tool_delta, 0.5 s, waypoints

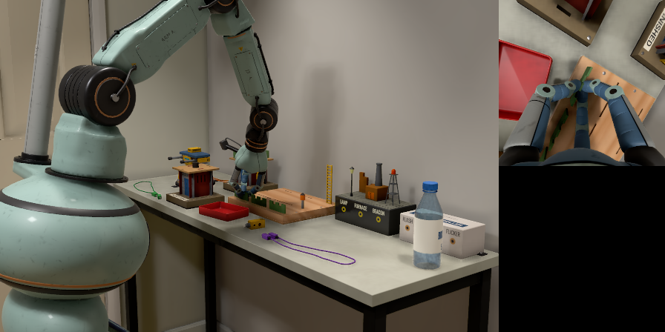R -21 391 1704, -23 91 35, 82 -1 57, 0, tips 0 -9 145, 5 4 145, -5 4 145. Camera 1121, 0 18 98, 100 1 0

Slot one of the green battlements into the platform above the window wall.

R505500489500500500540t500530479i468480466m533480465
